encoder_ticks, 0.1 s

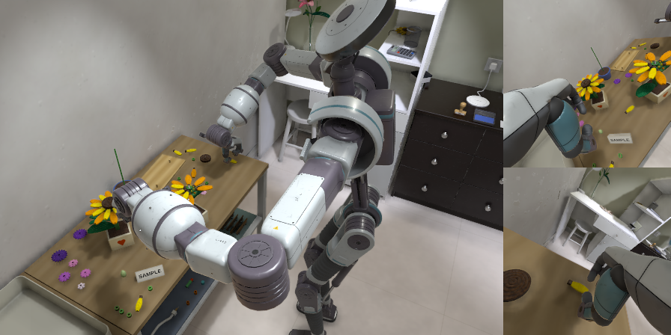R joints 86 42 -113 102 -114 99 -5, 541 -293 33, -1 -3 -100, -29 -96 3, 14, tips 25 34 133, 26 82 135, 9 54 93. L joints 107 84 -104 111 88 -44 -3, 602 439 303, 0 0 -100, -87 49 0, 14, tips 24 -34 133, 26 -82 135, 9 -54 93. Torso joints 545. Base. Camera -27 1146 1271, 24 -73 -64, -95 -31 0
3029,2526,763,3205,750,3176,1995,14,25,34,133,26,82,135,9,54,93,3268,3004,860,3316,3054,1546,2019,14,24,-34,133,26,-82,135,9,-54,93,545,0,0,2048

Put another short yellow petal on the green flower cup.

3018,2526,750,3195,722,3155,1974,14,24,34,133,26,82,135,9,54,93,3269,3005,860,3316,3054,1546,2019,14,24,-34,133,26,-82,135,9,-54,93,545,0,0,2048
